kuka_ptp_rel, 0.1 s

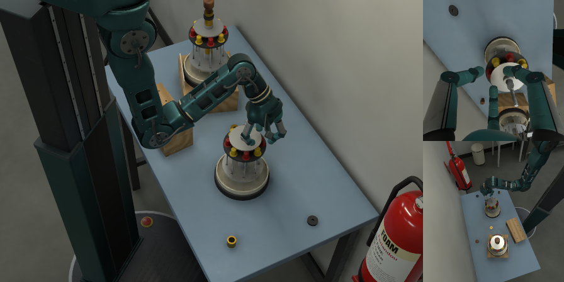R joints -49 0 122 -28 -93 -139, 330 210 238, 0 2 -100, -100 1 0, 42, tips 0 -29 153, 25 15 153, -25 15 153. Torso joints 816. Base. Camera 619 -771 1503, -25 56 -79, 91 42 1

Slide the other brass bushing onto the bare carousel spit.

PTP_REL {A1 3.95, A2 -1.22, A3 -0.84, A4 1.30, A5 2.85, A6 -1.09}
GRIP(39.2)
